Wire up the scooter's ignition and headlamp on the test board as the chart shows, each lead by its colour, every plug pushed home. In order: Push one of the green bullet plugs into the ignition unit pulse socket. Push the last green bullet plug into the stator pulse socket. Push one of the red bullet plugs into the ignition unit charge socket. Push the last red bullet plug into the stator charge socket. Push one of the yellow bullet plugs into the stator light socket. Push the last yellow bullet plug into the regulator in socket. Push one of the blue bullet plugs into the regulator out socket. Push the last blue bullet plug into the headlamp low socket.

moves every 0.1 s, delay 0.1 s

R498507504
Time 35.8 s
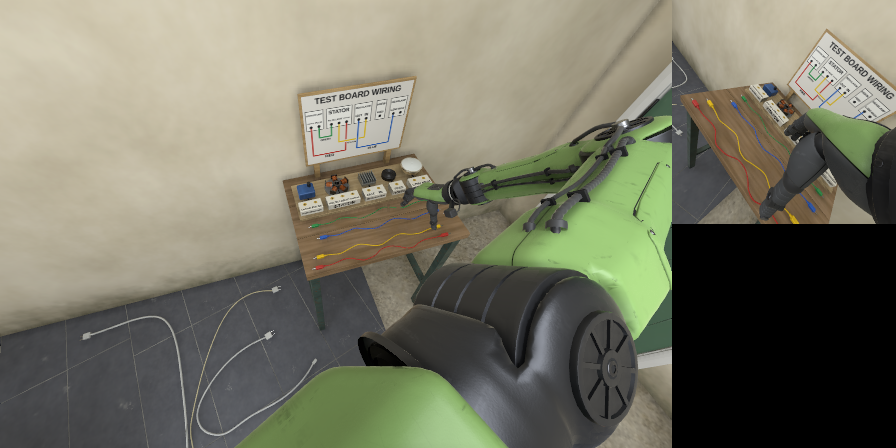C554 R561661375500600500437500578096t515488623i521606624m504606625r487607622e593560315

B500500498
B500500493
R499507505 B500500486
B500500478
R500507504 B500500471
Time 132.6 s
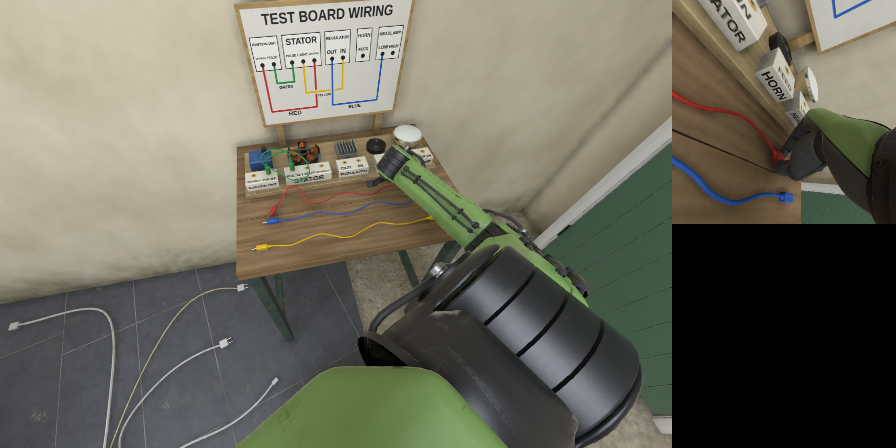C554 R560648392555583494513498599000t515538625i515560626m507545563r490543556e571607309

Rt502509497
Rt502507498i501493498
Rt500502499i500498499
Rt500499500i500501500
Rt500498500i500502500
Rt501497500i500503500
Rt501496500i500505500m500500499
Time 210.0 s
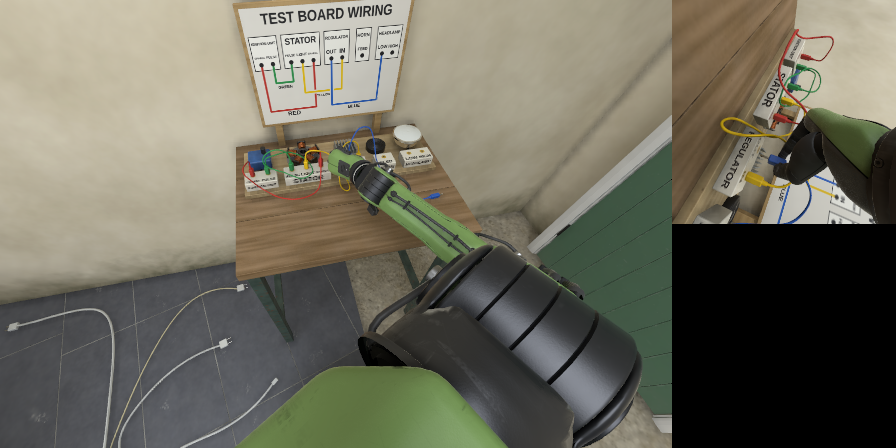C554 R506629403523535591403501525001t516535624i516557626m507544564r490543557e567615301

R493505508502500501500
R494504504m500500501
R497504501i502490497
hold
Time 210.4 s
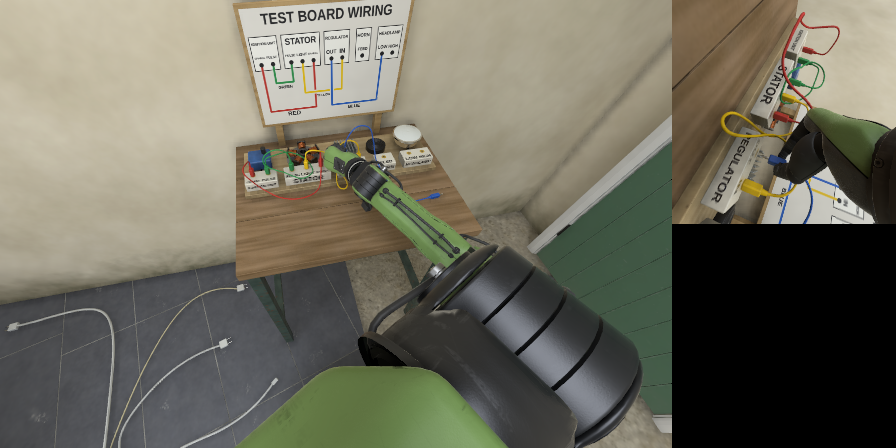C554 R503630407523533592403499525001t515534625i516557626m507544564r490543557e563617302

hold
hold
hold
hold
hold
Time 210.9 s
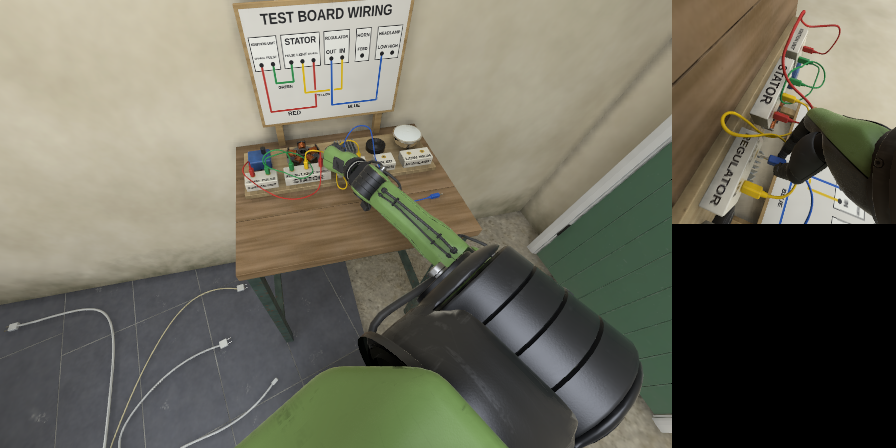C554 R503630407523533592403499525001t515534625i517556626m507544564r490543557e563617302

R501503496
hold
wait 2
R500504497500500501500
R500505497500499501500
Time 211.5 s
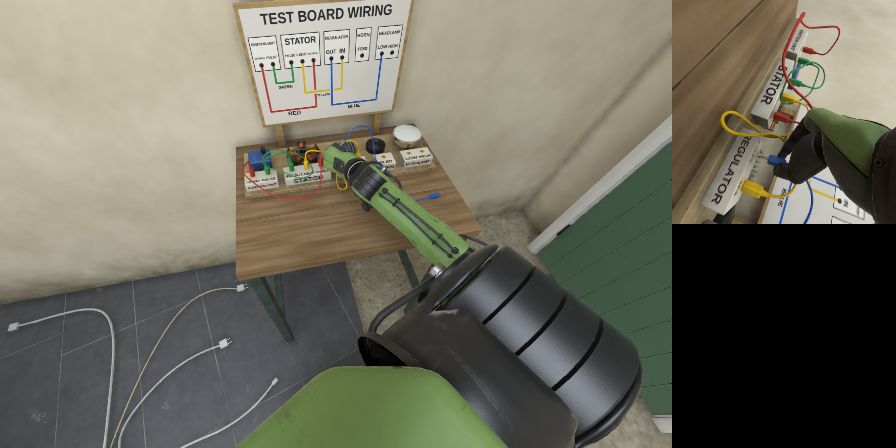C554 R504630407523533592403499525001t515534625i517556626m507544564r490543557e563617302

R500506497
R500507497
R500507497
R500507498
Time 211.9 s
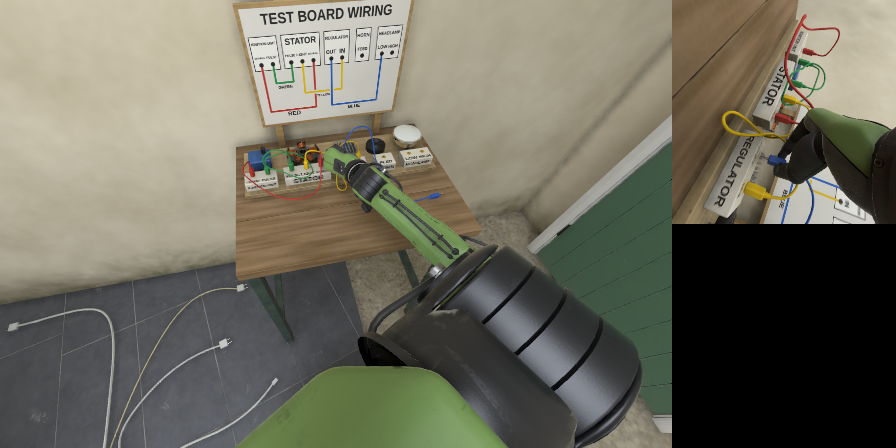C554 R503631406522533592403498524001t515534625i517556626m507544564r490543557e563618301

R500507498500499501500
R501508498t501509497
R501507498500500500500t502511497i501488496m500500499
Rt503512496i502486495
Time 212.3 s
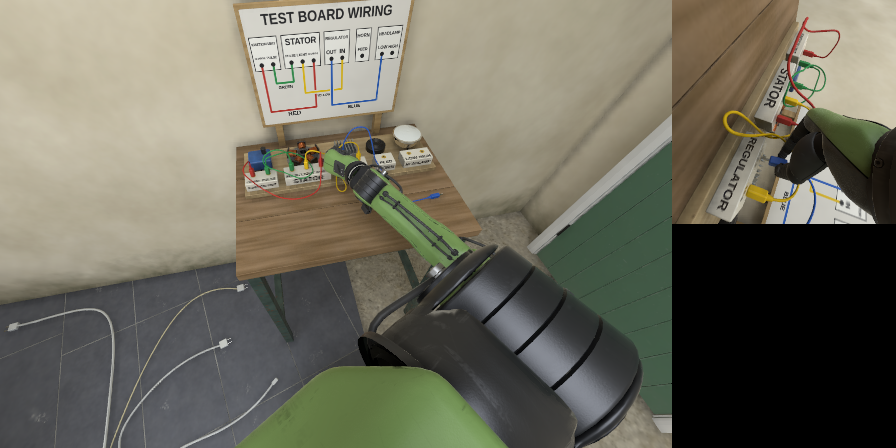C554 R503632407520533592403497523001t512535624i516557626m507544564r490543557e563618301

R501506498t504514496i503485494
Rt504515495i503483493r500500499
Rt504517495i503482493
hold
